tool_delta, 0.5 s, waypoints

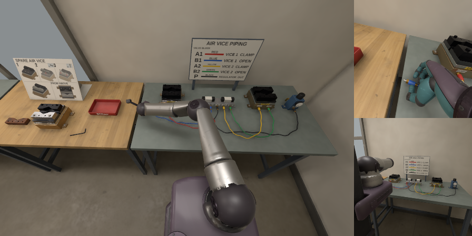R -249 812 650, -37 92 11, 30 0 96, 12, tips 17 28 106, 17 66 108, 7 44 75, -10 40 66, -21 39 60. Base. Head 2 54. Camera 822, 0 81 59, 100 0 0

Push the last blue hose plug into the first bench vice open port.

R498500514500500499501t500500500i500500500m500500500r500500500l500500500 B500500500
